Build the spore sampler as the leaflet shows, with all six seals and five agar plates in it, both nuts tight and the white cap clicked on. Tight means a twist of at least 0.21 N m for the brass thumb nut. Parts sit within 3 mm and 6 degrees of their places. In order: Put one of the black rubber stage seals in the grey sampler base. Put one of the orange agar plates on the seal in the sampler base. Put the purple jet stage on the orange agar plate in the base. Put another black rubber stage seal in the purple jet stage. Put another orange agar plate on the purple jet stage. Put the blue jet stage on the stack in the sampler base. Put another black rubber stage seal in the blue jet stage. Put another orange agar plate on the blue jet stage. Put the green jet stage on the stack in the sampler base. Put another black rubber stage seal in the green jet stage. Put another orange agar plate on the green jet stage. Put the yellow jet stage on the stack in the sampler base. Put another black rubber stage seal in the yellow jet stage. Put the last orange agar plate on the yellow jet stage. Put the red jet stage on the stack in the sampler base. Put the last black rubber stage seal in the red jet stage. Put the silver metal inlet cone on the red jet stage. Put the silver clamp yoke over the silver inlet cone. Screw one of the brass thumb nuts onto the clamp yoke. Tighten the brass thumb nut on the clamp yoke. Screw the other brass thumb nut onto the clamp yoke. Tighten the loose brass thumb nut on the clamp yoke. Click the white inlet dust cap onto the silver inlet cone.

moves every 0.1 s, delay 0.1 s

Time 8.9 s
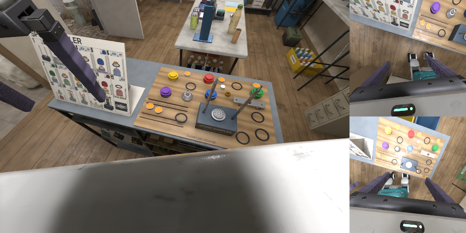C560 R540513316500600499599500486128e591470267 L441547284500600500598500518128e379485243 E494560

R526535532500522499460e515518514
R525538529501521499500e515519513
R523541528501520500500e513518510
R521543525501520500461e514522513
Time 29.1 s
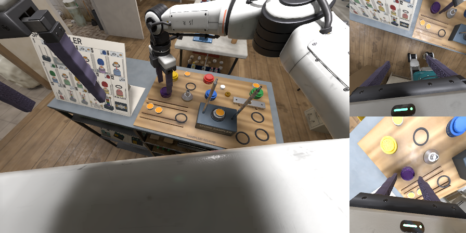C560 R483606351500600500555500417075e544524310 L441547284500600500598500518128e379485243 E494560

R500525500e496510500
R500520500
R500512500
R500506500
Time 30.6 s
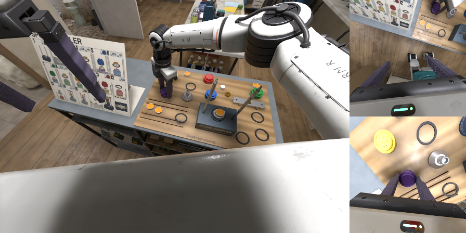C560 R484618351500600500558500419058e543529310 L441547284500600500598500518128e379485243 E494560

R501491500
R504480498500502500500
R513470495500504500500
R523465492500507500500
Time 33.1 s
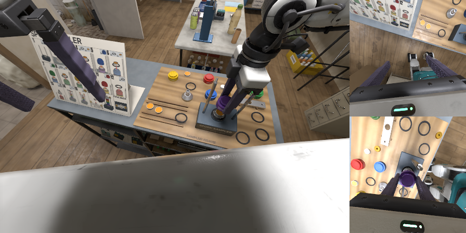C560 R541585310500600500493500400058e610504284 L441547284500600500598500518128e379485243 E494560

R500507500
R500516500
R500523500
R501525500e498506505
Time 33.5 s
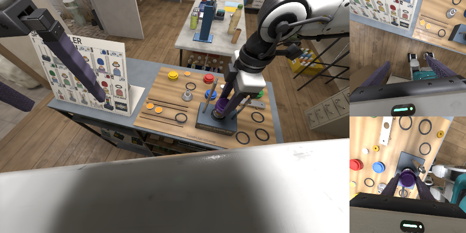C560 R541589310500600500494500400058e609505285 L441547284500600500598500518128e379485243 E494560

R500520500
R500513500
R500509500
R500508500500500500513
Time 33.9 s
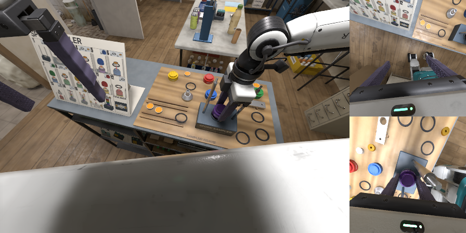C560 R541598310500600500494500400058e609508287 L441547284500600500598500518128e379485243 E494560

hold
R500501500
hold
hold
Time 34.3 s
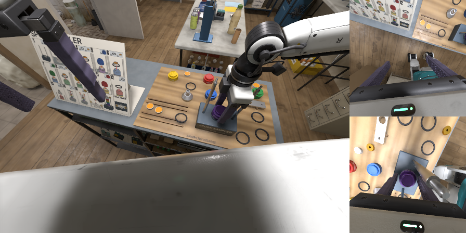C560 R541600310500600500494500400071e608509288 L441547284500600500598500518128e379485243 E494560

hold
R500489500
R499478501
R496472506500497500500
R493472514500493500500
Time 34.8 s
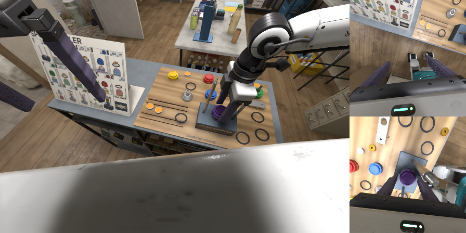C560 R541595311500600500494500400071e609507286 L441547284500600500598500518128e379485243 E494560

R488479527500488500500
R484489539500484500500e476494518
R482499546500483500500e470498523
R482506550500484500500
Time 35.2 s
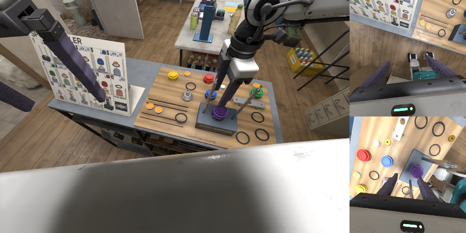C560 R536586320500600500507500400071e602504291 L441547284500600500598500518128e379485243 E494560

R482513550501484500500
R481518548501485500500
R480522546501486500500
R480525545502487501500
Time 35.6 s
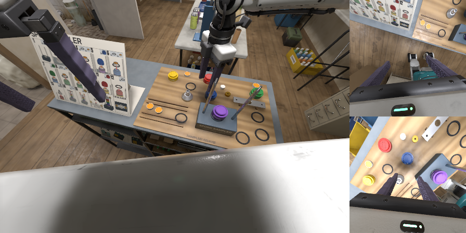C560 R527591343500600499535498406071e587509302 L441547284500600500598500518128e379485243 E494560

R482528542502489501500
R484528536501490500500
R488524525501493500500
R494518513502497500500
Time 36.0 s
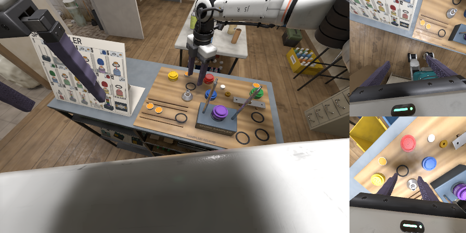C560 R519602361500600498551498414071e570520309 L441547284500600500598500518128e379485243 E494560

R499510506502499500500
hold
hold
hold
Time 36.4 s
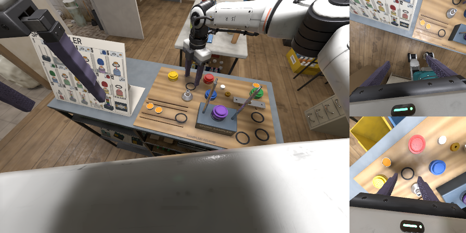C560 R517607365500600499554499416071e566524310 L441547284500600500598500518128e379485243 E494560

hold
R500507500
R500515500
R500522500
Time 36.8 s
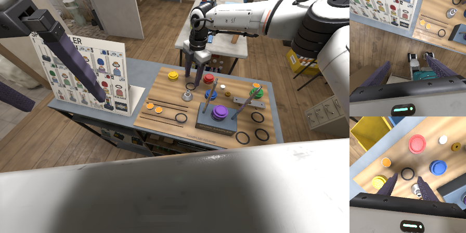C560 R517610365500600500554500416071e566524311 L441547284500600500598500518128e379485243 E494560

R500523500
R500518500
R500511500
R500505500e498499500
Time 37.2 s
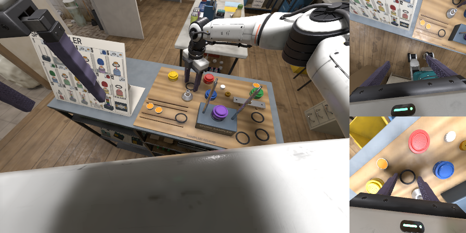C560 R517618365500600500554500416071e565529311 L441547284500600500598500518128e379485243 E494560

hold
R500501500
R500501500500500500461
hold
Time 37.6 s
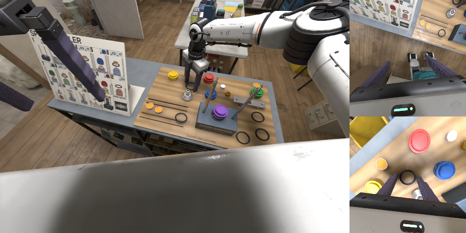C560 R517618365500600500554500416070e564528311 L441547284500600500598500518128e379485243 E494560

hold
hold
hold
R500501500500500500497
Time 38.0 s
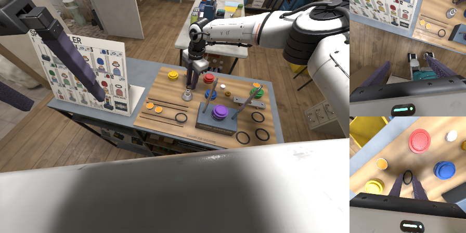C560 R517618365500600500554500416033e564528311 L441547284500600500598500518128e379485243 E494560

hold
hold
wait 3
R503491499500501500500
R507480498500503500500
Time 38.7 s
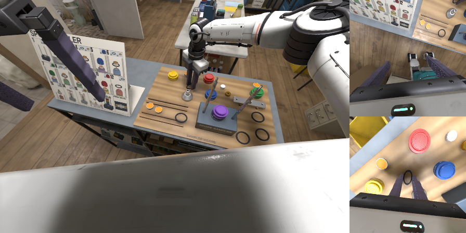C560 R517618365500600500554500416031e564528311 L441547284500600500598500518128e379485243 E494560

R514469494500507500500
R521462488500510500500
R524461481500511500490
R524463475499512500490
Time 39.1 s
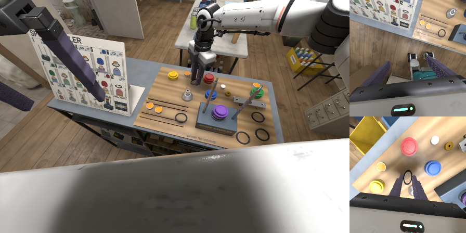C560 R523606362500600501545500411031e574520309 L441547284500600500598500518128e379485243 E494560

R522466469499512500490
R520468464499512500503
R520470461499512500500e532477476
R519472460499512500500
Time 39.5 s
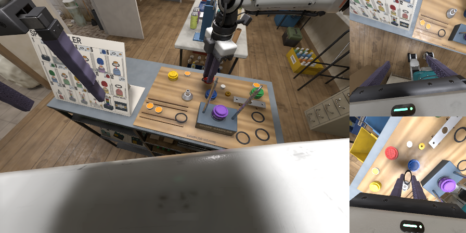C560 R533590349500600501528501404027e590509301 L441547284500600500598500518128e379485243 E494560

R516474458498512500500
R513476456498512500500
R508482453499512500500
R503488452499512499500
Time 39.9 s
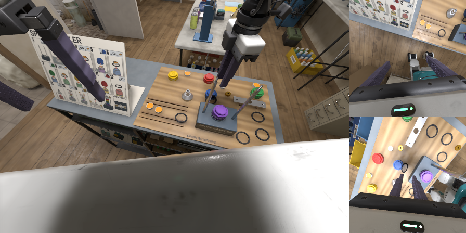C560 R541578331499600501510501401031e603502289 L441547284500600500598500518128e379485243 E494560

R499498458498510499500e511494486
R496507467498508500500
R497513480499505500500
R499515492
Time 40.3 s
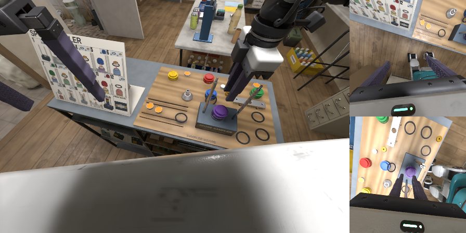C560 R541577312500600501495501400031e609500282 L441547284500600500598500518128e379485243 E494560

R500510497
hold
hold
hold
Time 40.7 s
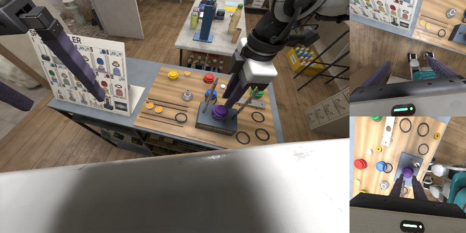C560 R541581310500600500493500400031e610502283 L441547284500600500598500518128e379485243 E494560

hold
hold
hold
hold
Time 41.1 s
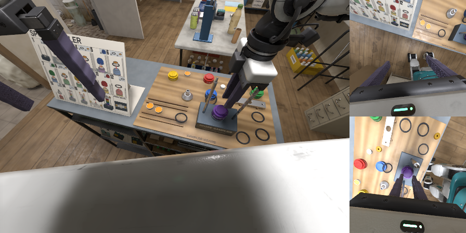C560 R541581310500600500493500400031e610502283 L441547284500600500598500518128e379485243 E494560

R501492505500506500539
R502485511500513500500
R504486520500523500500
R505492528500532500500e492493504
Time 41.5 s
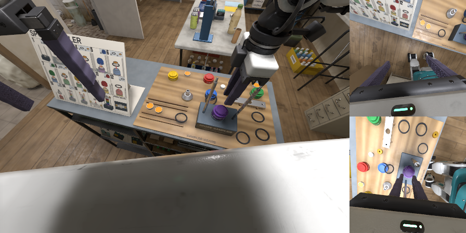C560 R541578312500600500484500401039e609501282 L441547284500600500598500518128e379485243 E494560

R504504532500536500500e488495509
R502515533500537500500e487500513
R500523528500537500500e487503514
R498527523501538500500
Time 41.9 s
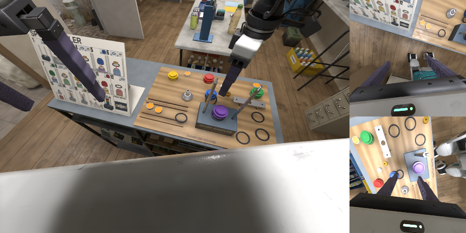C560 R542579326500600499436499423070e605499286 L441547284500600500598500518128e379485243 E494560

R497530519501538499500
R496532515501538500500e490515515
R496535513501537500500e493518513
R496534510501534500500
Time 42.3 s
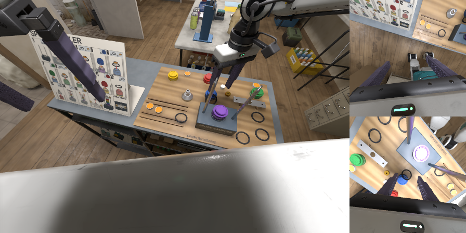C560 R541590334500600499406500465070e599503293 L441547284500600500598500518128e379485243 E494560

R497527506501523500500
R499519503501511500500e499511505
R500510501500504500500e502508502
R500503501
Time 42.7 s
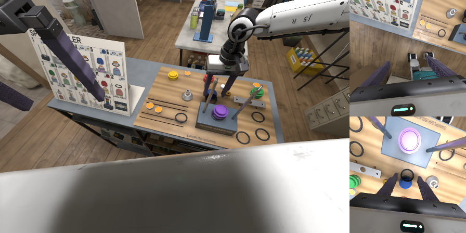C560 R540604337500600500400500508070e597509297 L441546284500600500598500518128e379485243 E494560

hold
hold
hold
hold
R500507500500503500500
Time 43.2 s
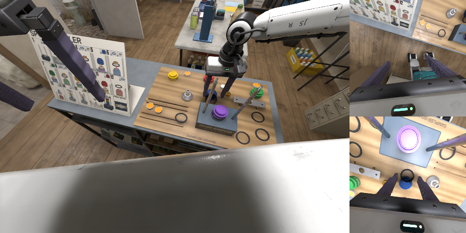C560 R540605338500600500400500509070e597510297 L441547284500600500598500518128e379485243 E494560

R500514500500506500500
R500519500
R500520500500502500500e501514503
R500516500e503515502
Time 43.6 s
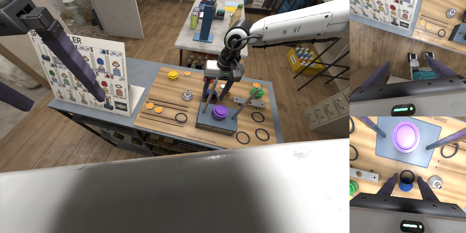C560 R540610338500600499401500514070e596512298 L441547284500600500598500518128e379485243 E494560

R501510501e503511501
R500505500
hold
hold
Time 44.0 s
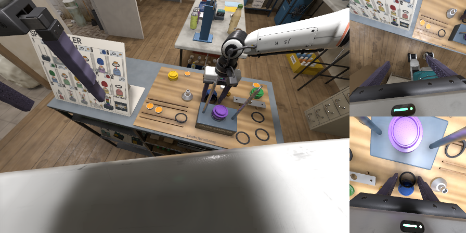C560 R540616338500600499401500515070e596517299 L441547284500600500598500518128e379485243 E494560

R500500500501500500461
hold
hold
hold
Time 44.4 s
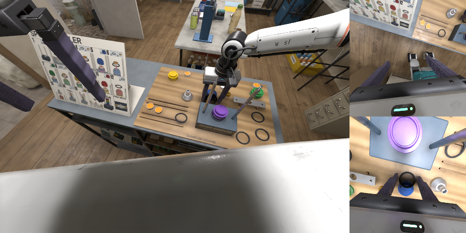C560 R540616338500600500401500515058e597517299 L441547284500600500598500518128e379485243 E494560

hold
hold
hold
hold
R503493497
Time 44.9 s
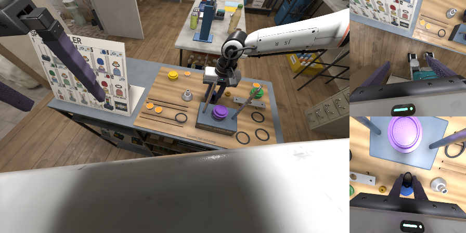C560 R540616338500600500401500515032e597517299 L441547284500600500598500518128e379485243 E494560

R507487492
R519489489
R530497487499500500500
R528504489
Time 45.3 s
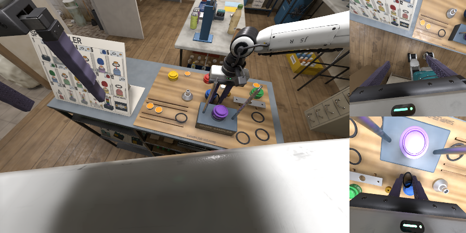C560 R546612334500600501401500515032e602515295 L441547284500600500598500518128e379485243 E494560

R521509492
R511510497e508511495
R503511500e504512499
R501510502
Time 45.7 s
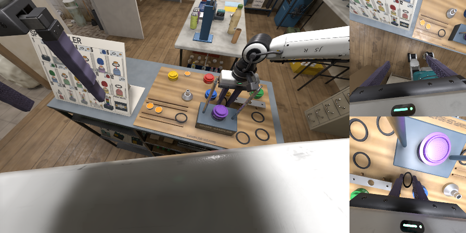C560 R553615332500600500401500515032e609518290 L441547284500600500598500518128e379485243 E494560

R500508503500500500538
hold
R500502500
hold
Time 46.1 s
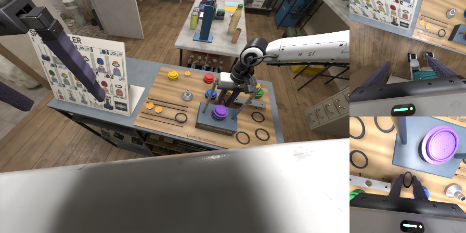C560 R554618332500600500401500515034e609521291 L441547284500600500598500518128e379485243 E494560

hold
hold
hold
hold
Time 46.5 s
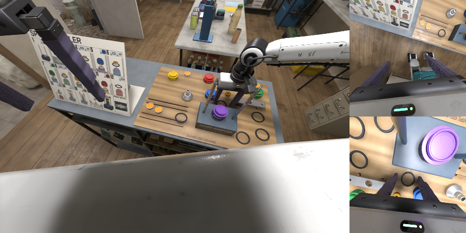C560 R554618332500600500401500515071e609521291 L441547284500600500598500518128e379485243 E494560

R499500503500495500500
R499501506500491500461
R499501505500494500500
hold
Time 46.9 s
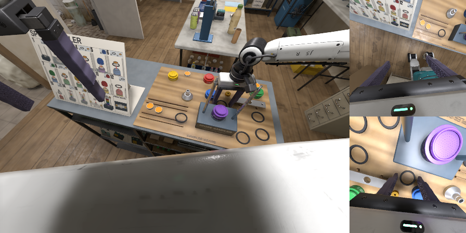C560 R553618334500600500400500507071e608521291 L441547284500600500598500518128e379485243 E494560

hold
hold
R500501499500500500497
hold
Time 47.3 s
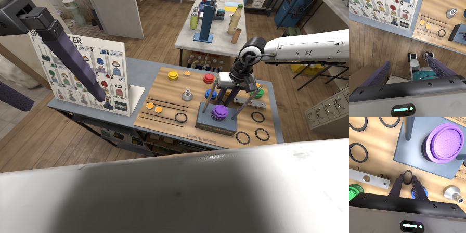C560 R553618334500600500400500507031e608521292 L441547284500600500598500518128e379485243 E494560

hold
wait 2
R502492500500497500500
R504481501500493500500
R507469503500484500500
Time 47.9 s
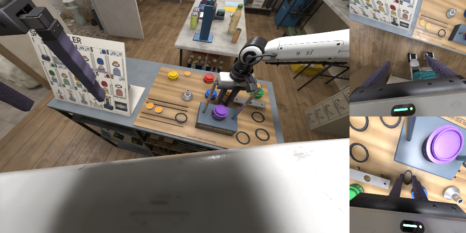C560 R554617334500600500400500505031e608521291 L441547284500600500598500518128e379485243 E494560

R509460503500474500500
R505456499500468500500
R499455493499466500500
R490456487499467500500e500482494
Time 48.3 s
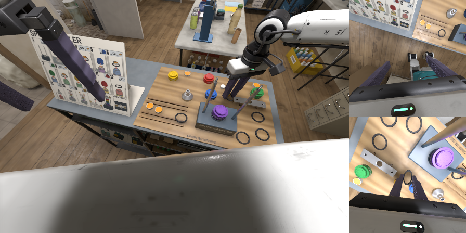C560 R556600335499600500405500469031e612516286 L441547284500600500598500518128e379485243 E494560

R484459482500469500500
R479463477500470499500
R477468474499470499500
R478477472499468500500
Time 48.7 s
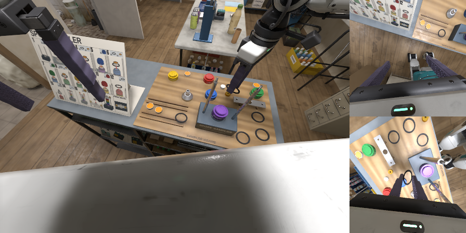C560 R550582327500600501431500428031e612509284 L441547284500600500598500518128e379485243 E494560

R481488471499466500500
R486500472499467500500
R490508476499470500500e501501500
R495513486499481501500e501503500
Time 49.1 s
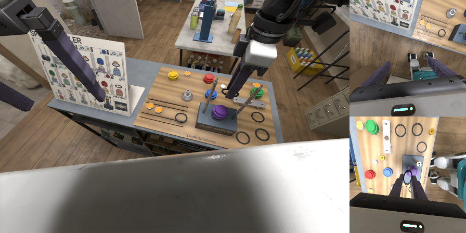C560 R542576314501600500475500403031e611507285 L441547284500600500598500518128e379485243 E494560

R498514494500492500500
R499509498500498500500
R500503500
hold
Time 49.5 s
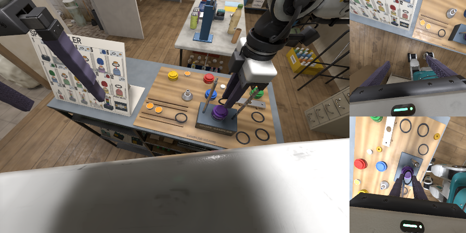C560 R540581310501600500493500400031e611508285 L441547284500600500598500518128e379485243 E494560

R500500500
hold
hold
R500507500
R500515501
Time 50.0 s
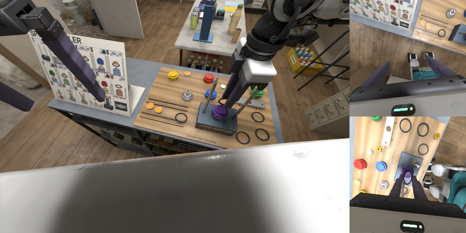C560 R540581310500600500493500400031e611508285 L441547284500600500598500518128e379485243 E494560

R500521501
R500522500
R500517500
R500511500500500500530
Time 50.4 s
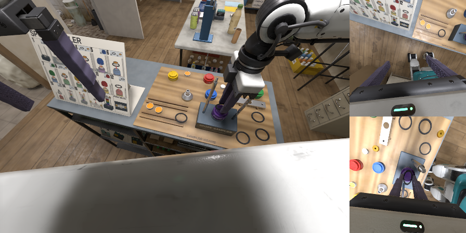C560 R540589310500600500493500400031e611512286 L441547284500600500598500518128e379485243 E494560

R500506500
hold
hold
hold
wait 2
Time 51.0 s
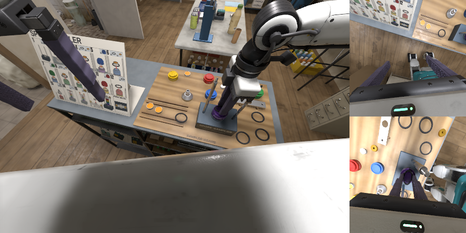C560 R540592310500600500493500400031e611513287 L441547284500600500598500518128e379485243 E494560

hold
hold
hold
hold
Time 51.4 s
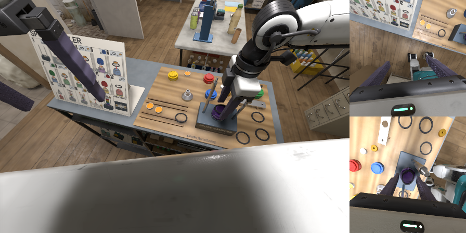C560 R540592310500600500493500400061e611513287 L441547284500600500598500518128e379485243 E494560

R500498500
R500497500500500500489
hold
hold
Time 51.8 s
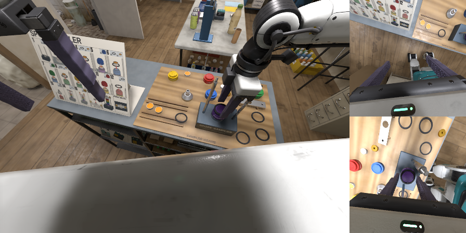C560 R540591310500600500493500400061e611513287 L441547284500600500598500518128e379485243 E494560

hold
hold
hold
R500501500
R500504500
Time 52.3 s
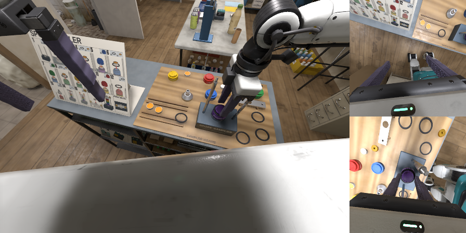C560 R540591310500600500493500400050e611513287 L441547284500600500598500518128e379485243 E494560

R500506500
R500506500
R500506500
hold
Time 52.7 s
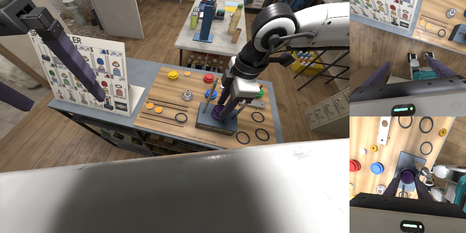C560 R540594311500600500493500400050e611513287 L441547284500600500598500518128e379485243 E494560

hold
hold
R501491501e501494497
R503481503500502500500e501490495
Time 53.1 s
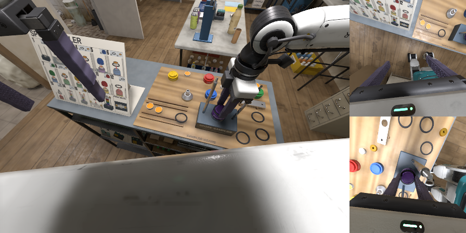C560 R541594310500600500493500400050e611514287 L441547284500600500598500518128e379485243 E494560

R509477510500507500500
R517479519500513500500
R526486529500519500500
R533493536500523500500
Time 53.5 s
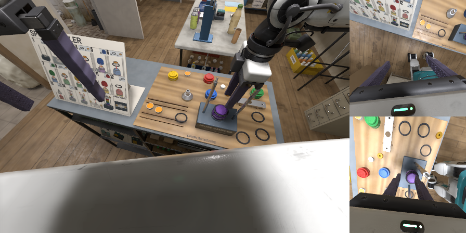C560 R546584317500600500478500402050e613511284 L441547284500600500598500518128e379485243 E494560

R538500537500523500500
R540504536500522500500
R541507535500521499500e504503496
R542509533500520499500e502504499
